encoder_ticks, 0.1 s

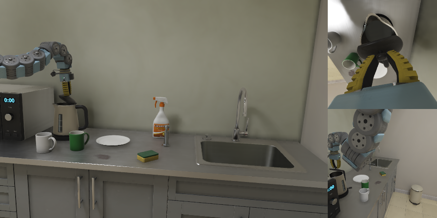R joints -72 12 35 20 60 -39 70, 553 376 1214, 8 4 -100, 18 98 5, 24. Torso joints 562. Base. Camera 711 -1386 1462, 25 95 -19, 97 -25 4
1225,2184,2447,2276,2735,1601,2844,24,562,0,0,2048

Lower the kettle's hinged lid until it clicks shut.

1209,2174,2447,2284,2717,1602,2876,21,562,0,0,2048
